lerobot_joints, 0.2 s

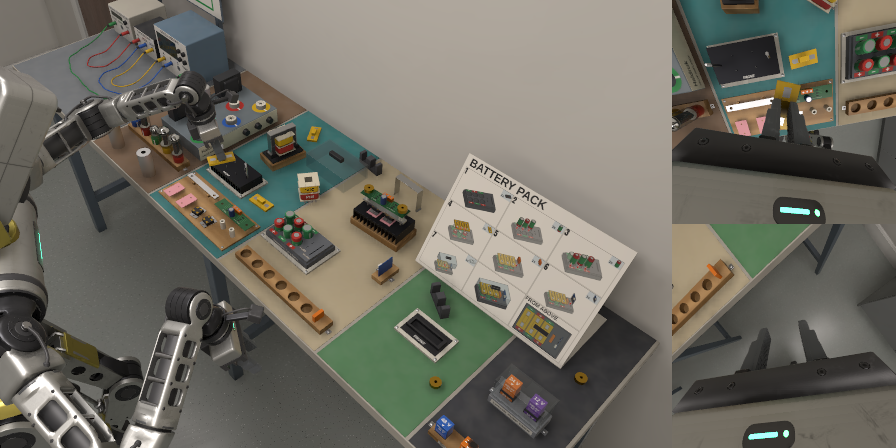R joints 48 62 -30 126 -115 103 51, 429 -301 153, 42 -5 -90, -11 -99 0, 40. L joints 78 47 -56 87 -107 104 30, 533 293 171, 21 -1 -98, -5 -100 0, 11. Torso joints 393. Base. Camera 318 -967 1186, 27 64 -71, 92 -39 1
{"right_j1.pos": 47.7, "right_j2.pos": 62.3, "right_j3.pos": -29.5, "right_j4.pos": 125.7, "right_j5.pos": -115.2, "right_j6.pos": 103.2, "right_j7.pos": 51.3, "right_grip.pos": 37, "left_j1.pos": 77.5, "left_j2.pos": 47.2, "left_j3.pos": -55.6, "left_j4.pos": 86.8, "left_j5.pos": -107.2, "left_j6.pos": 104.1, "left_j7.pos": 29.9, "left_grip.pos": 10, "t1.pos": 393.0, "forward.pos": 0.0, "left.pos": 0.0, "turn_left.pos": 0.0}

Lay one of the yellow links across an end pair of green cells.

{"right_j1.pos": 47.7, "right_j2.pos": 62.4, "right_j3.pos": -29.5, "right_j4.pos": 125.6, "right_j5.pos": -115.2, "right_j6.pos": 103.1, "right_j7.pos": 51.2, "right_grip.pos": 37, "left_j1.pos": 79.7, "left_j2.pos": 37.5, "left_j3.pos": -58.2, "left_j4.pos": 79.6, "left_j5.pos": -111.7, "left_j6.pos": 103.9, "left_j7.pos": 38.8, "left_grip.pos": 0, "t1.pos": 393.0, "forward.pos": 0.0, "left.pos": 0.0, "turn_left.pos": 0.0}
